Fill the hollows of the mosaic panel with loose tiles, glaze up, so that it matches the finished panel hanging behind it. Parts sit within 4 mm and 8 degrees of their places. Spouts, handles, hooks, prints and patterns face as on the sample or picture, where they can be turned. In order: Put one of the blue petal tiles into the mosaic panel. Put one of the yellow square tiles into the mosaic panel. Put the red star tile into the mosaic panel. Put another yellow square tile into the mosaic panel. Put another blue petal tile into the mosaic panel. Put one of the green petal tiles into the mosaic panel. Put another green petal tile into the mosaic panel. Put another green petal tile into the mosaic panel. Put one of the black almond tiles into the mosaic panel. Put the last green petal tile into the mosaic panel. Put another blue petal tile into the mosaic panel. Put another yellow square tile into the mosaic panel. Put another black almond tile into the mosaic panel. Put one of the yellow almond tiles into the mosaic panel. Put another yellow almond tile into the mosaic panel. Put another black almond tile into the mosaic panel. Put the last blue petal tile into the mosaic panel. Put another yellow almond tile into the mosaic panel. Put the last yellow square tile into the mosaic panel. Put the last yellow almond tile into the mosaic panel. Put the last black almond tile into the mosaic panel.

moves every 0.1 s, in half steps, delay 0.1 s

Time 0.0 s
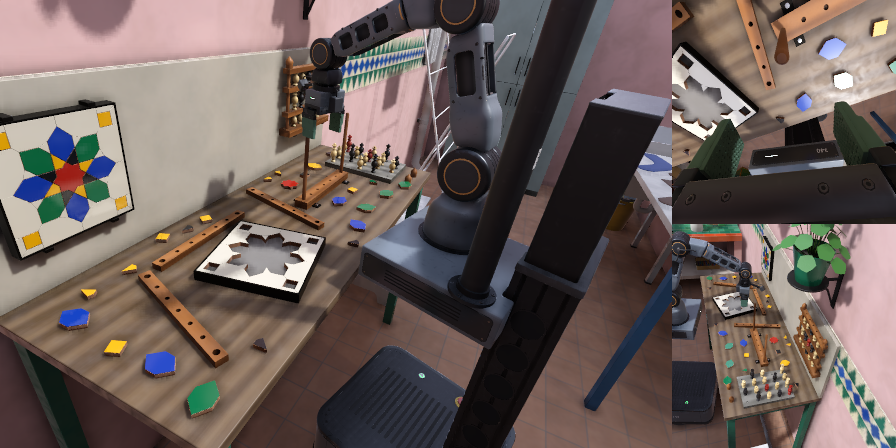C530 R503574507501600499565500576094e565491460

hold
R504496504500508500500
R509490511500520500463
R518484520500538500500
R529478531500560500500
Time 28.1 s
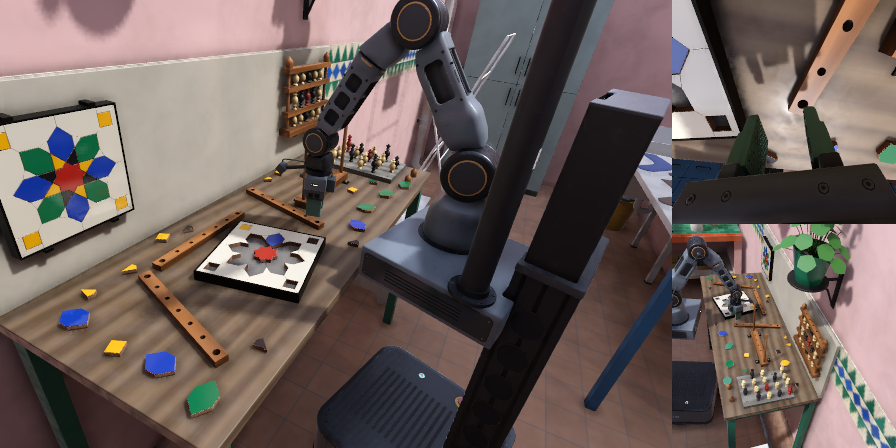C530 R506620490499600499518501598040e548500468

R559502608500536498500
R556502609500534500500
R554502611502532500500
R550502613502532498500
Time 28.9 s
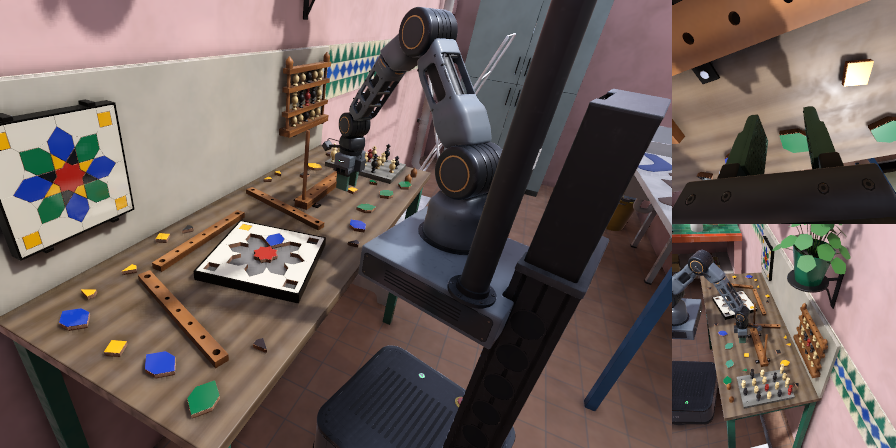C530 R527622534500600499557501582040e556507489

R529518575502506500500
R520514550
R510506523
R503502508
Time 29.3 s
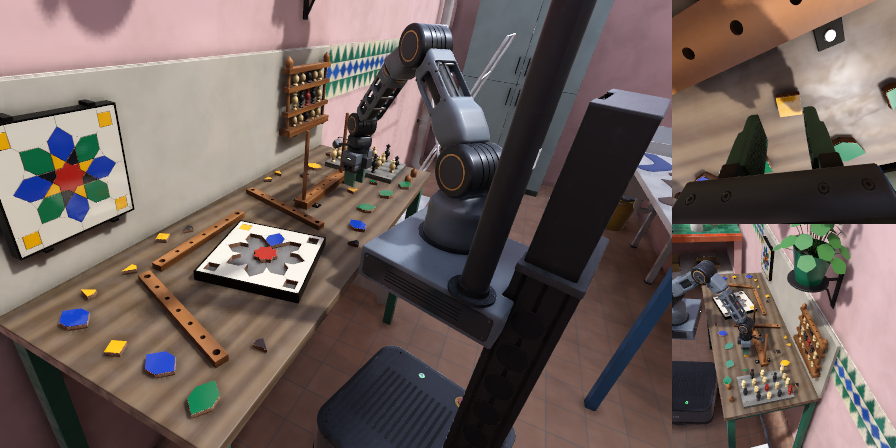C530 R533626550500600500562500579040e558514499

hold
R498500500
hold
hold
R498512500500504500500
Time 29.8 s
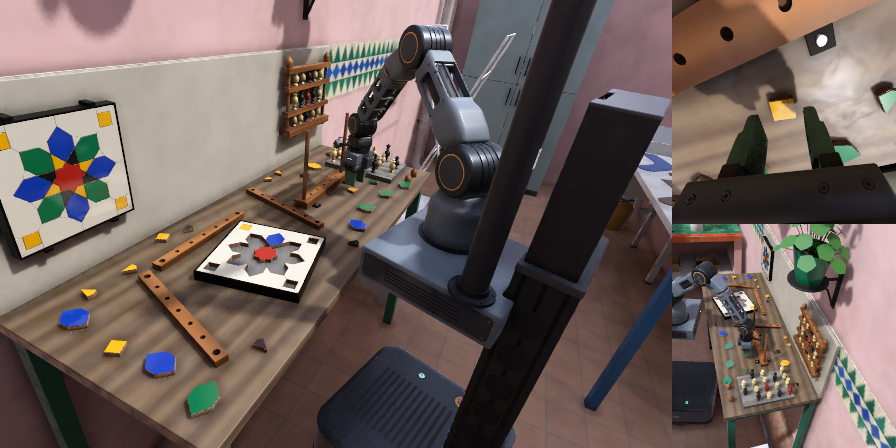C530 R533627551500600500562500579040e558515499

R496526500500506500500
R496530500
R498526502500500500460
R500520500
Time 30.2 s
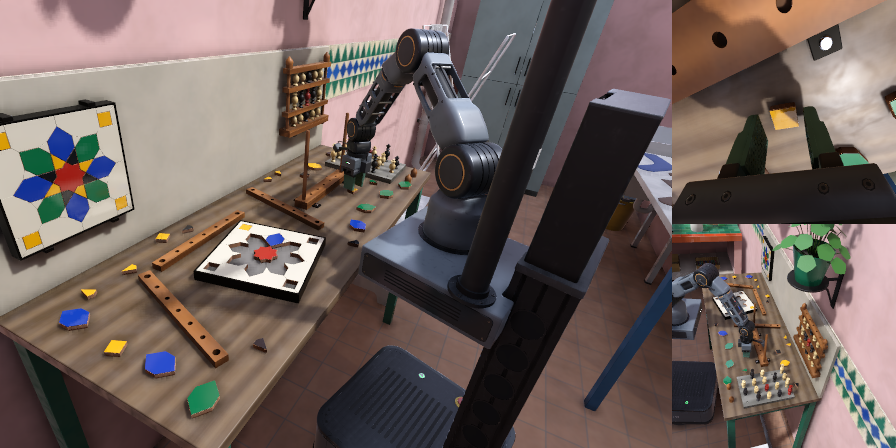C530 R533632551500600500564500577040e556518502

R500512500
hold
hold
hold
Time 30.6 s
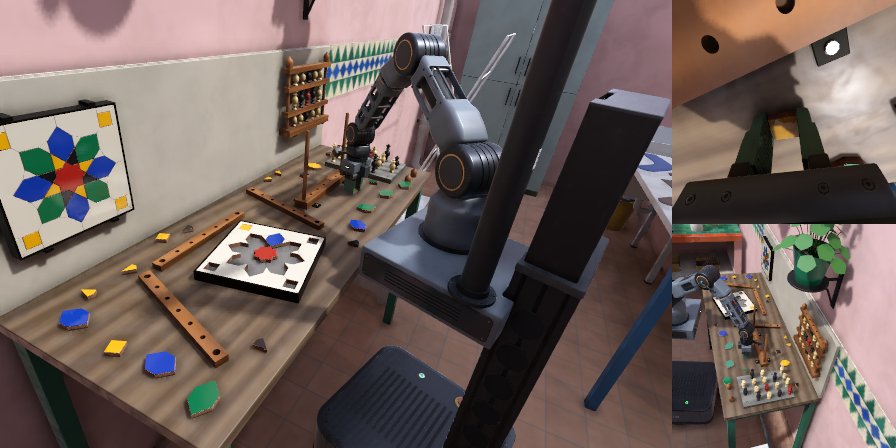C530 R533634551500600500564500577026e556519502

hold
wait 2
R497486490
R492472477500498500500
R483466448500492500500
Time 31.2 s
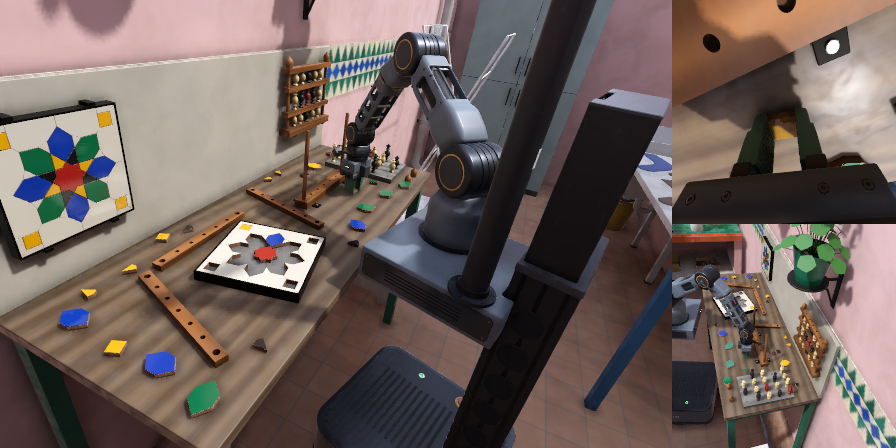C530 R532632550500600500564500577025e556516500

R473466421498488500500
R465472400500484500500
R460480390500484500500
R460490384498484500500
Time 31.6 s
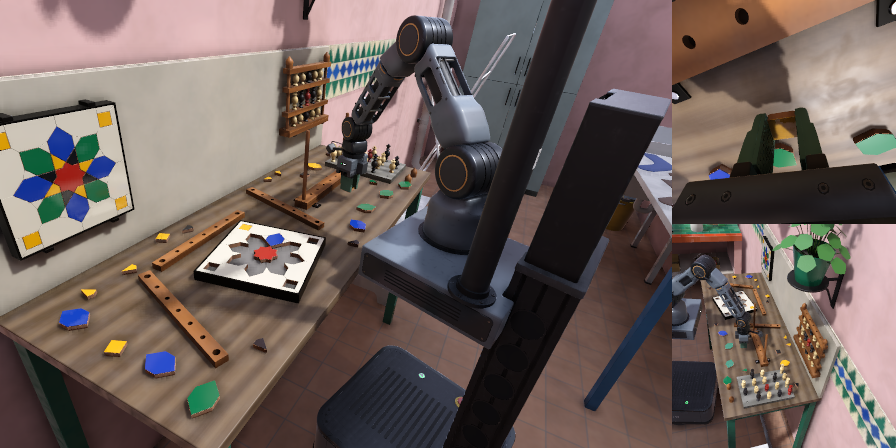C530 R527626535500600500557500582025e555509491

R460496384498482500500
R460500384498482500500
R458500382498482502500
R458500382500482502500
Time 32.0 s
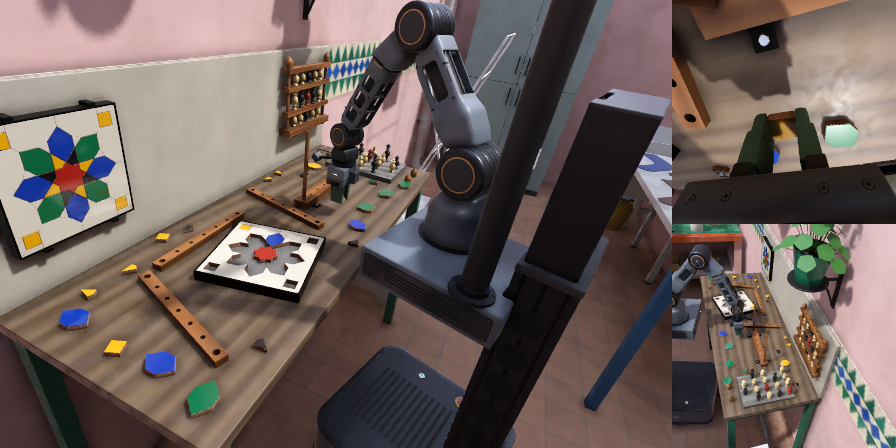C530 R518624507500600500545500589025e550502475

R458500382500482500500
R458500382498482500500
R460500384498484500500
R462500390498484502500
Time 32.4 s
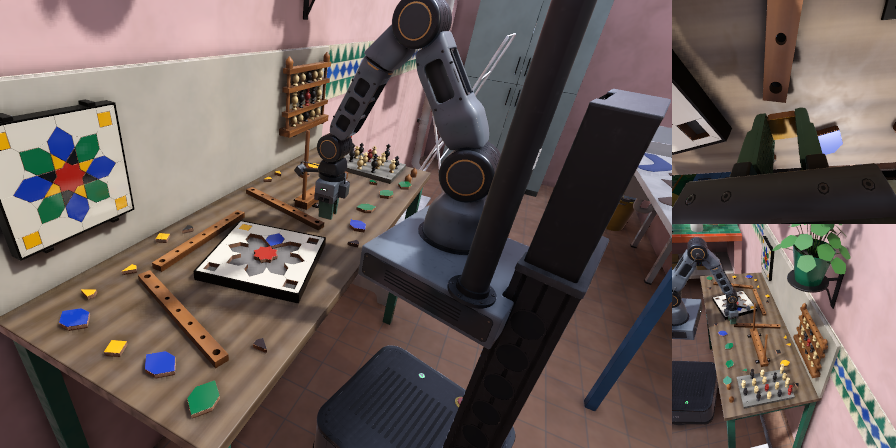C530 R511624485500600501534499594025e546500466

R465502402498486502500
R474508427498490500500
R484512454498492500500
R490508479
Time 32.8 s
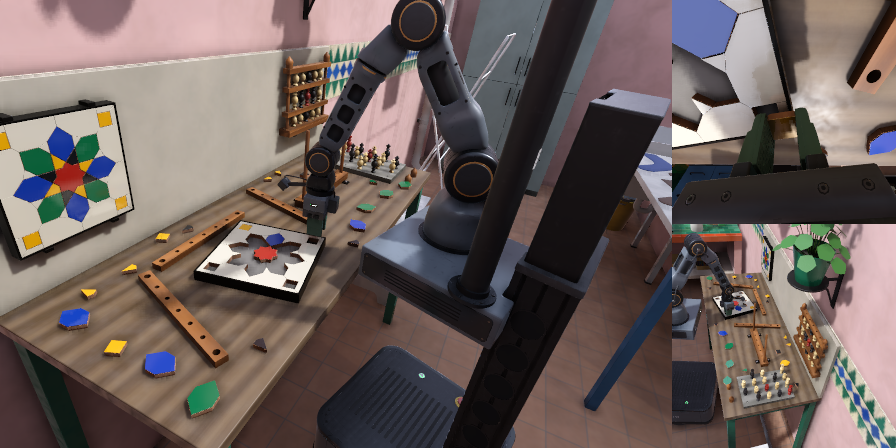C530 R504625463500600500524500597025e542500455

R497504494
hold
R500500500
hold
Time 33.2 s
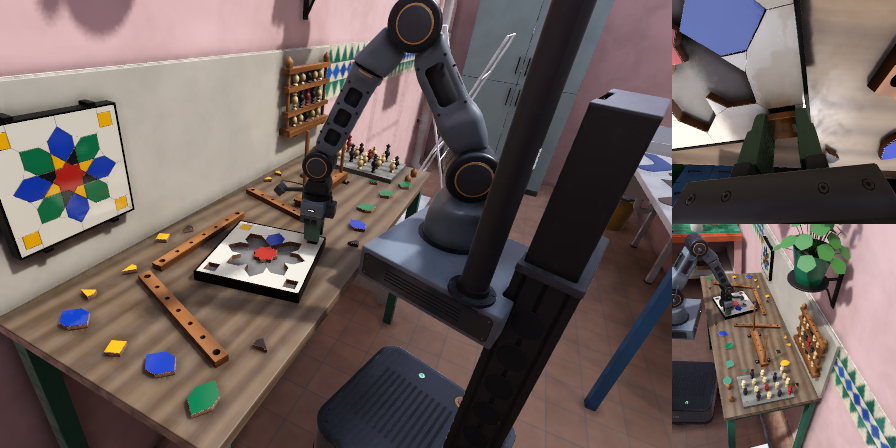C530 R504626461500600500522500597025e541501454

R500504500
R502508500
R502510500
R500510500
R500510500
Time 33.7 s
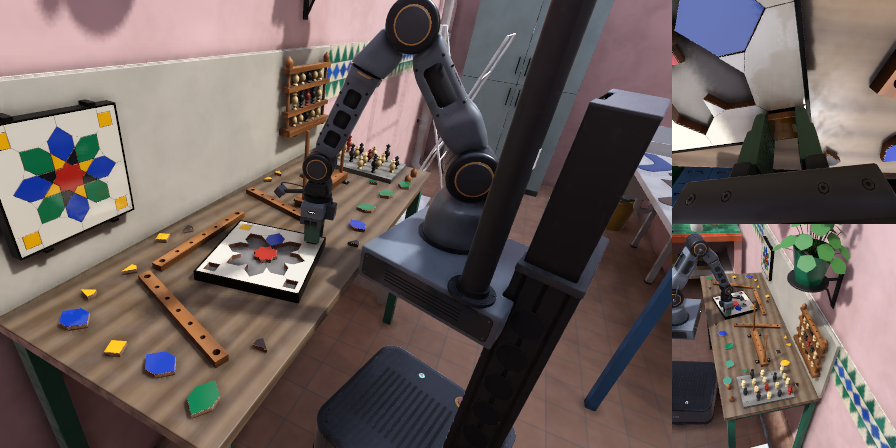C530 R504628461500600500522500597025e540502455

R500506500
R500502500
hold
hold
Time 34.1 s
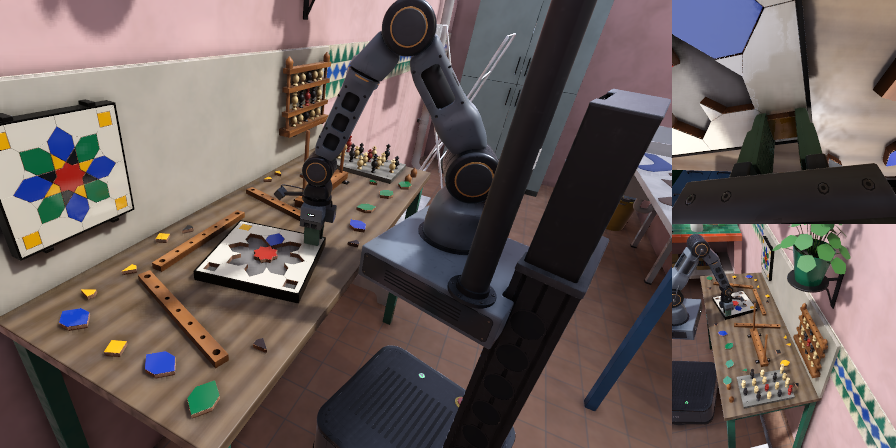C530 R504629461500600500522500597025e539502455

R500500500500500500510
R500500500500500500508
hold
hold
hold
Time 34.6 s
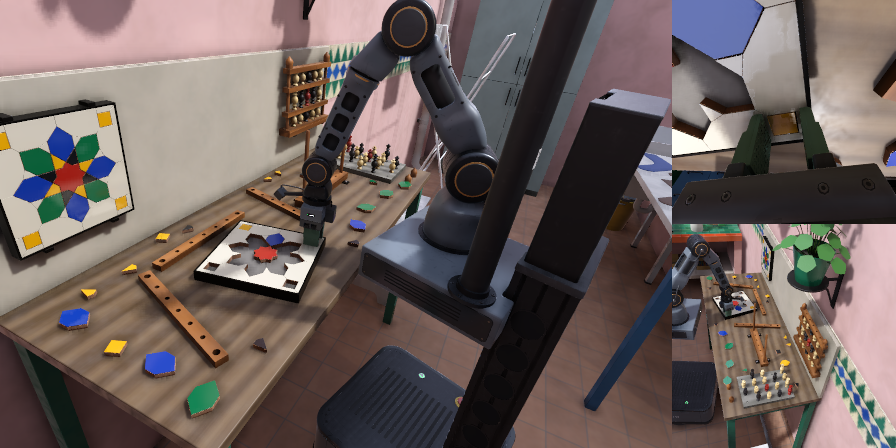C530 R504629461500600500522500597033e539502455

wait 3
R506488505500504500500
R515476513500508500524
R531472531500518500500
R546474548500528500500
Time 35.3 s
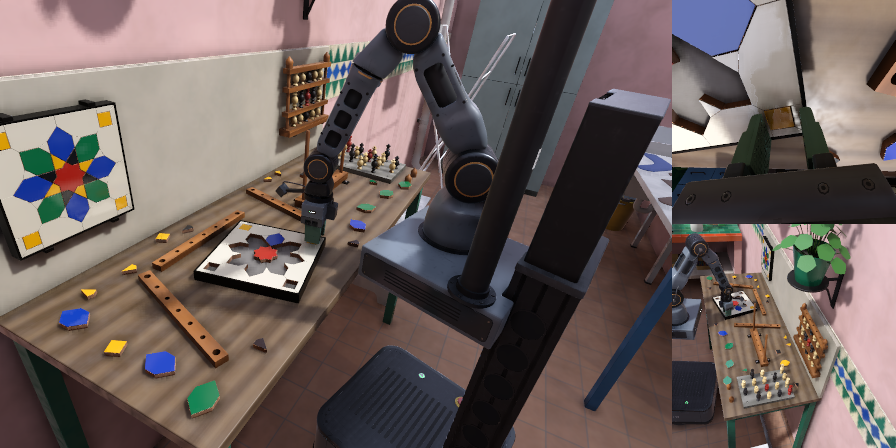C530 R505627463500600500525500597033e541501455

R559482563500538500500
R568488570500542500500
R572494573500544500500
R572496571502544498500
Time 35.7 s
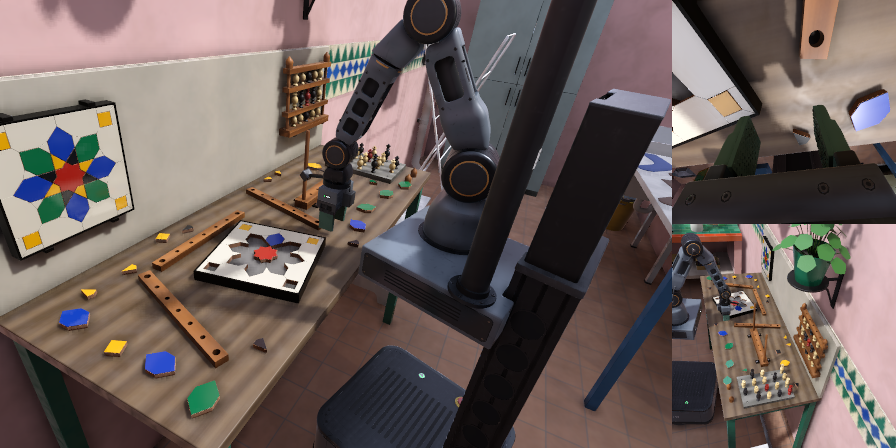C530 R517622475499600499549501587057e551496460

R566496566502540498500
R557496559500534500500
R542496544500526500500
R528498529502518498500
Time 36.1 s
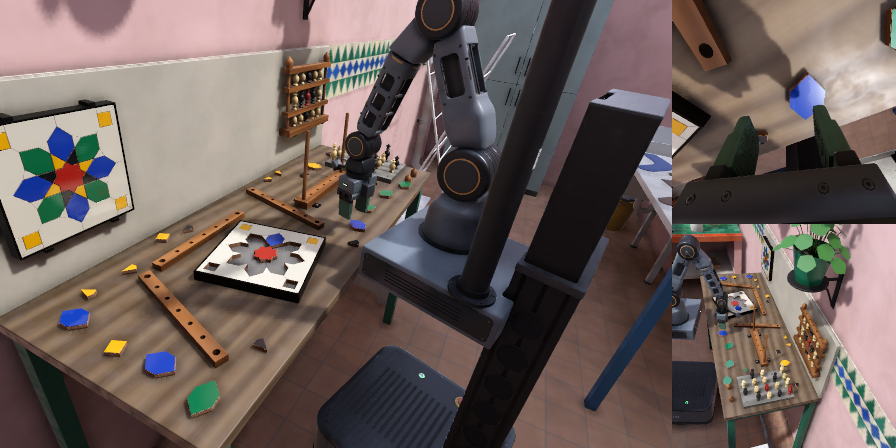C530 R531621489499600499573501569057e559495467

R513500515
hold
R500500500500500500500
hold
